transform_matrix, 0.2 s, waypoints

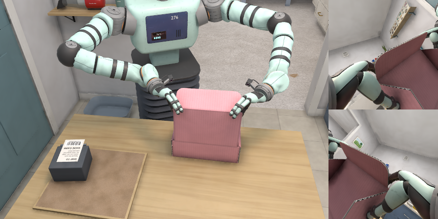R 544 -71 220, 64 33 -69, 73 1 68, 76, tips 12 -5 104, 18 83 106, 4 84 105. L 621 112 221, 23 -69 -69, -51 52 -69, 76, tips 13 5 104, 17 -84 105, 3 -84 106. Base. Camera 1314 -254 843, -78 14 -61, 21 98 -5
right matrix: -0.234 0.731 0.641 0.544 0.944 0.014 0.329 -0.071 0.232 0.683 -0.693 0.220; gripper: 0.076; thumb: 0.012 -0.005 0.104; index: 0.018 0.083 0.106; middle: 0.004 0.084 0.105
left matrix: -0.829 -0.509 0.231 0.621 -0.510 0.519 -0.686 0.112 0.229 -0.686 -0.690 0.221; gripper: 0.076; thumb: 0.013 0.005 0.104; index: 0.017 -0.084 0.105; middle: 0.003 -0.084 0.106
base: 0.000 0.000 0.000

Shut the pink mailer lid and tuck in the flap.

right matrix: -0.230 0.788 0.571 0.534 0.943 0.036 0.329 -0.062 0.239 0.614 -0.752 0.213; gripper: 0.074; thumb: 0.017 -0.003 0.105; index: 0.018 0.082 0.106
left matrix: -0.829 -0.531 0.172 0.608 -0.505 0.583 -0.636 0.113 0.238 -0.615 -0.752 0.214; gripper: 0.073; thumb: 0.016 0.002 0.105; index: 0.018 -0.084 0.105; middle: 0.003 -0.083 0.105
